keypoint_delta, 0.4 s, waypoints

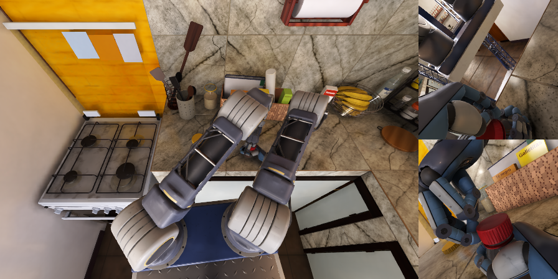R 162 704 433, -98 19 -2, -2 0 100, 0, tips 16 32 100, 19 43 101, 5 37 100, -10 46 100. L 181 656 432, -1 100 -1, 28 1 96, 0, tips 13 -46 98, 19 -40 102, 6 -49 104, -9 -36 46. Camera 742, 0 81 58, 100 0 0

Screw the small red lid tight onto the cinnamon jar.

R496502497499498502499498502t501525487i497490496m499498499r500496498 L500500500500500500500500500t504480485i497512494m498518491r500501501
